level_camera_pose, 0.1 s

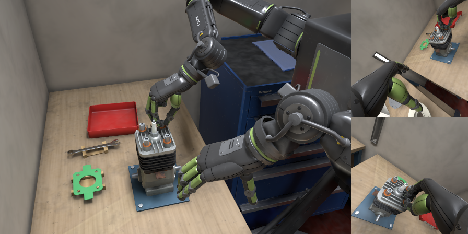R -38 502 698, -13 99 -3, -98 -13 -17, 4, tips 16 36 124, 24 54 125, 6 57 125, -10 40 61, -21 40 55. L 75 430 383, 0 100 0, 96 0 -28, 96, tips 15 12 123, 21 -106 124, 4 -106 125, -13 -107 122, -28 -104 102. Base. Camera 706, 0 57 82, 100 0 0
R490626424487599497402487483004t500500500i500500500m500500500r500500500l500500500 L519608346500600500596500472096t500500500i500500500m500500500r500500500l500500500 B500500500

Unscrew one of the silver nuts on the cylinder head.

R490626425485598490417482447000t500514496i498494498m500493497r500501497l500500498 L519607346500600500596500472096
